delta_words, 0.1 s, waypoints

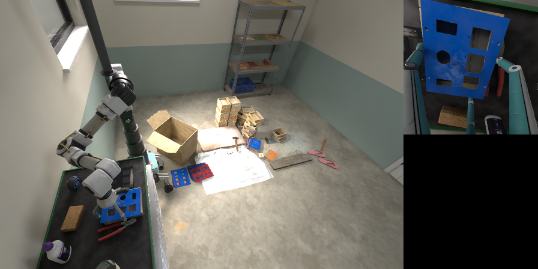R -361 929 346, 0 100 0, -9 0 -100, 145, tips 0 -119 190, 46 29 205, -55 31 200. Base. Camera 1911, 5 71 70, 100 -7 0

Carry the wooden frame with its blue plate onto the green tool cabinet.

R down 2 near 1 tipaway 0 close 15t500514507i487481499m502498500
